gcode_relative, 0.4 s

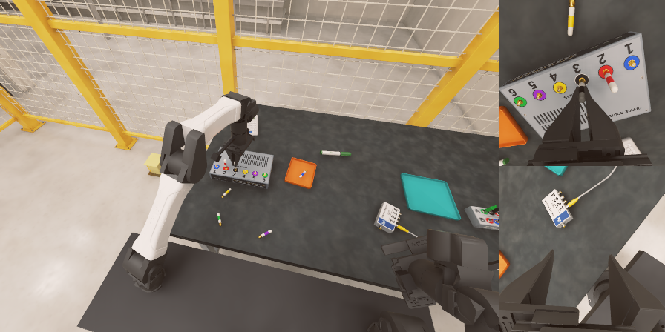R 237 -370 184, 49 -21 -85, -81 -48 -35, 75. L 484 178 87, 0 0 -100, 26 97 0, 7. Camera 27 17 699, 59 14 -79, 22 -98 0

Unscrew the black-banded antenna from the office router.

T2 G91 G1 X0.3 Y-1.8 Z0.1 A0.3 B-0.2 C49.6 S0.0
